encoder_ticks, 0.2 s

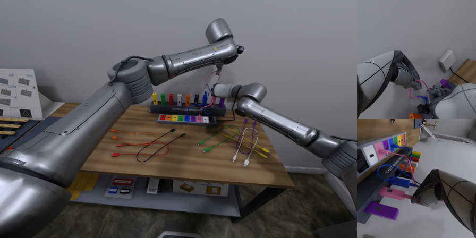R joints 51 51 -50 101 44 -26 -41, 804 -159 172, 89 2 -45, 2 100 9, 0, tips 17 43 136, 17 59 137, 7 48 68, -11 47 60. L joints 95 13 -65 60 54 -68 52, 807 -153 280, 14 -4 -99, -94 31 -14, 0, tips 19 -47 122, 20 -57 124, 7 -49 68, -11 -47 60. Torso joints 652. Base. Head 4 42. Camera 136 5 557, 74 6 -67, 7 -100 0
2623,2626,1485,3195,2547,1748,1579,0,17,43,136,17,59,137,7,48,68,-11,47,60,3124,2193,1307,2729,2666,1275,2640,0,19,-47,122,20,-57,124,7,-49,68,-11,-47,60,652,0,0,2048,2096,2528

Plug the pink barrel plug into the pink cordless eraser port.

2627,2626,1479,3192,2555,1743,1580,1,16,40,134,17,61,135,7,47,74,-11,44,67,3126,2191,1307,2724,2668,1276,2638,0,20,-58,118,22,-46,118,7,-49,68,-11,-47,60,651,0,0,2048,2096,2528
